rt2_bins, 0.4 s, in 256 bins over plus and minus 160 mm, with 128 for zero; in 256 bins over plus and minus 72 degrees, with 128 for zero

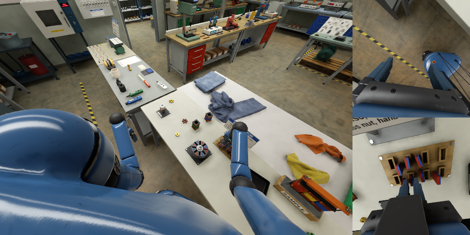R 593 -156 68, 0 0 -100, -51 -86 0, 15. L 342 495 131, 5 4 -100, -7 -100 -5, 94. Base. Camera 99 30 862, 57 25 -78, 40 -92 0

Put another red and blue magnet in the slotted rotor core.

0 128 128 117 128 128 128 213 128 128 128 128 128 128 0 128 128 128
